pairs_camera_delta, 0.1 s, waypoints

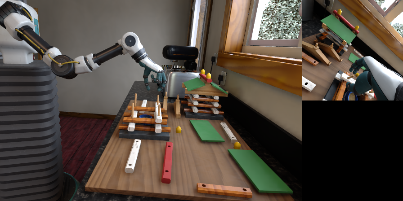R 12 -58 895, -3 96 27, 100 3 -1, 33, tips 15 23 124, 24 71 126, 6 71 125, -10 40 66, -21 39 60. Base. Camera 366, 6 -96 -28

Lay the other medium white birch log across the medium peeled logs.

position x=-27 y=+7 z=+108 rotation rx=+0.3 ry=-1.6 rz=+0.0 grip=+1 thumb thumb_x=+0 thumb_y=-1 thumb_z=+0 index index_x=+0 index_y=+1 index_z=+0 ring ring_x=+0 ring_y=+0 ring_z=+0 little little_x=+0 little_y=+0 little_z=+0 | base forward=+0 left=+0 turn_left=+0.0
